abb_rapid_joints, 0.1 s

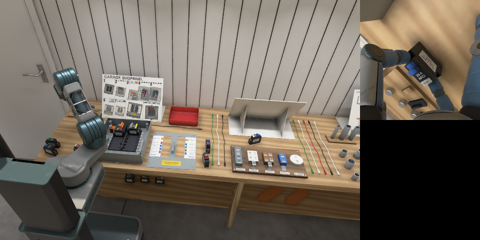R joints 19 -67 34 107 21 35 -59, 555 160 857, 23 -18 -96, -3 98 -19, 48, tips 0 -34 156, 111 0 149, 0 32 156, -110 0 149. Torso joints 597. Base. Camera -621 -589 1939, 76 9 -65, 13 -99 1
MoveAbsJ [19.5,-66.7,34.3,107.2,20.9,35.2,-58.5], vmax, fine, tool0;
g_MoveTo 47.6;
Set_thumb [0.0,-34.5,156.2];
Set_index [110.8,0.0,148.7];
Set_middle [0.0,32.1,155.7];
Set_ring [-110.3,0.0,148.6];
Set_torso [597.5];
Set_base [0.0,0.0,0.0];

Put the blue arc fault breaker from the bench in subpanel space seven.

MoveAbsJ [19.5,-66.7,32.8,107.3,21.0,36.3,-59.0], vmax, fine, tool0;
g_MoveTo 33.1;
Set_thumb [0.0,-18.5,150.2];
Set_index [104.2,0.0,153.2];
Set_middle [0.0,10.5,146.6];
Set_ring [-103.3,0.0,152.5];
